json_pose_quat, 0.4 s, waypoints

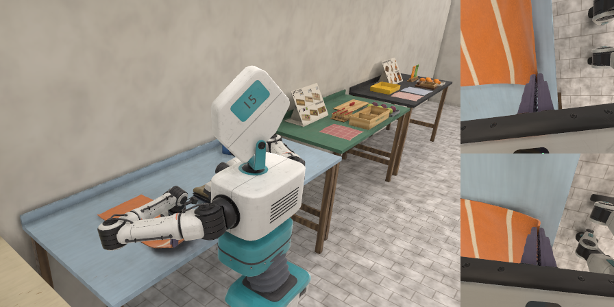R 381 -131 880, 20 9 -98, -98 -1 -20, 3. L 375 100 880, 20 -8 -98, -98 -2 -20, 3. Base. Camera -632 986 1880, 58 -71 -41, -77 -64 3
{"right": {"position": [0.381, -0.131, 0.880], "rotation": [0.103, -0.711, 0.695, -0.038], "gripper": 0.003}, "left": {"position": [0.375, 0.100, 0.880], "rotation": [0.041, -0.707, 0.699, -0.102], "gripper": 0.003}, "base": [0.000, 0.000, 0.000]}

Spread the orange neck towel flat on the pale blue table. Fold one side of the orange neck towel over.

{"right": {"position": [0.380, -0.131, 0.922], "rotation": [0.093, -0.712, 0.696, -0.029]}, "left": {"position": [0.373, 0.101, 0.922], "rotation": [0.029, -0.709, 0.699, -0.092], "gripper": 0.004}}
